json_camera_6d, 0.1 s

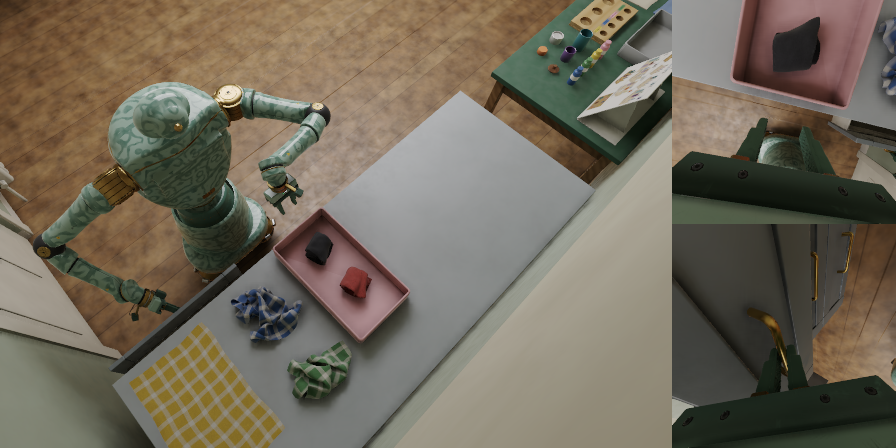R -606 337 1666, 74 44 51, -49 -16 86, 10. L -171 -63 1525, 14 53 84, -71 64 -29, 45. Base. Camera 2322, 0 -41 -91
{"right": {"position": [-0.606, 0.337, 1.666], "rotation": [-0.460, 0.882, -0.104, -0.493, -0.156, 0.856], "gripper": 0.010}, "left": {"position": [-0.171, -0.063, 1.525], "rotation": [0.690, 0.555, -0.465, -0.710, 0.643, -0.286], "gripper": 0.045}, "base": [0.000, 0.000, 0.000]}

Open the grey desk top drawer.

{"right": {"position": [-0.626, 0.316, 1.676], "rotation": [-0.448, 0.887, -0.112, -0.507, -0.148, 0.849], "gripper": 0.000}, "left": {"position": [-0.171, -0.065, 1.525], "rotation": [0.690, 0.554, -0.467, -0.710, 0.643, -0.287], "gripper": 0.045}, "base": [0.000, 0.000, 0.000]}
